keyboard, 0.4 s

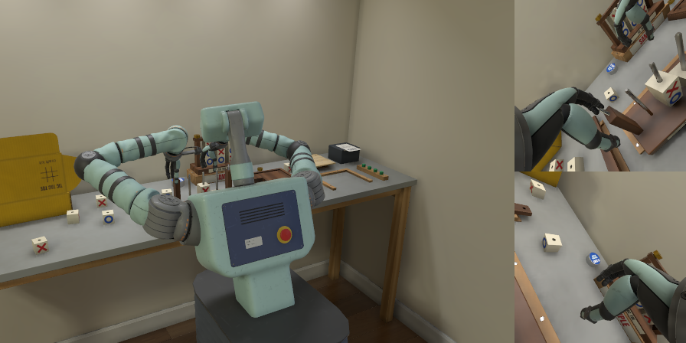R -186 602 1710, 0 100 -1, -73 1 68, 52, tips 12 7 105, 18 71 106, 3 72 105. L -295 578 1513, 0 100 0, 45 0 -89, 52, tips 13 -7 105, 18 -72 106, 4 -72 106. Base. Camera 1526, 1 34 94, 100 -2 0

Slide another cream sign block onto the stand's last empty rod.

R> a92 f21 s11 e16 L> a85 f18 s39 e2
